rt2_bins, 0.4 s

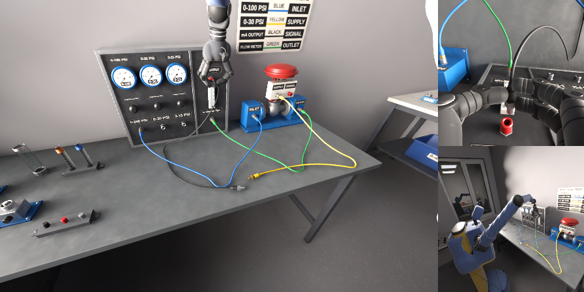R 893 -29 306, 19 6 -98, -29 96 0, 6, tips 0 -15 159, 15 10 161, -15 16 162. Base. Head -3 36. Camera 144 -7 523, 80 -4 -59, -5 -100 0

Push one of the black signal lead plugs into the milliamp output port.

0 136 130 129 130 128 119 255 128 128 128 128 128 128 128 128 128 128 128 128 128 128
